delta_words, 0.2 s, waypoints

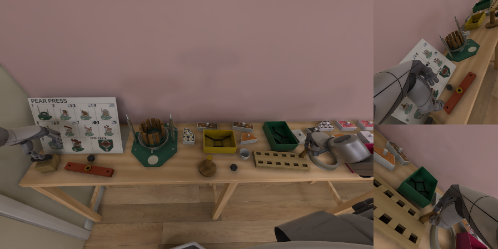R 583 668 436, 18 98 6, 6 -7 100, 0, tips 16 38 135, 17 62 136, 6 47 80, -11 43 71. L -531 542 350, 0 100 0, -48 0 -87, 48, tips 13 -18 134, 24 -83 136, 6 -83 135, -11 -84 131. Base. Head -15 48. Camera 1600, 0 75 67, 100 0 0

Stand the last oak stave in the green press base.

R right 0t504533484i506469483m500500497r500500498 L right 0 open 1t500500500m500500500r500499500 B500500500 E501500
